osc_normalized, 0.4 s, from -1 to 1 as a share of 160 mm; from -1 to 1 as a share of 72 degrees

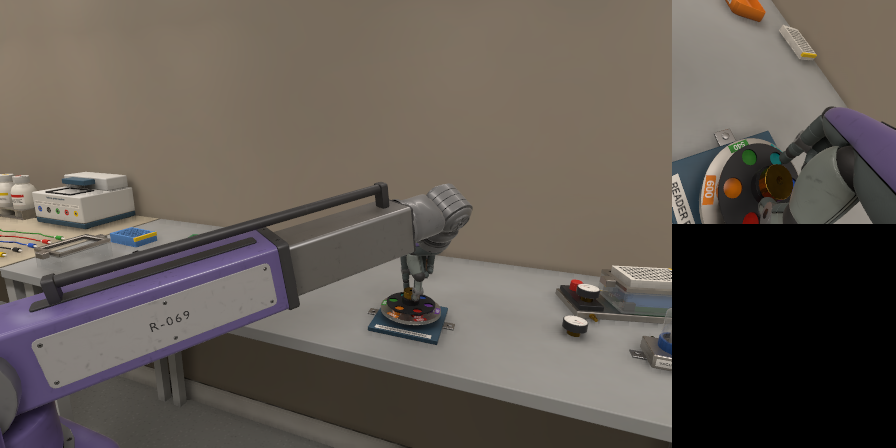R 655 -335 70, 0 0 -100, 85 53 0, 21, tips 15 19 121, 15 76 123, 6 36 86, -8 31 78, -18 32 70. Base. Camera -132 -501 431, 88 38 -27, 40 -92 0

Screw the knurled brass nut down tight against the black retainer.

[-0.005, -0.005, -0.002, -0.001, 0.000, -0.056, 1.00, -0.001, 0.069, 0.000, 0.003, -0.092, -0.010, 0.000, 0.000, 0.000, 0.000, 0.000, 0.000, 0.000, 0.000, 0.000, 0.000, 0.000, 0.000]
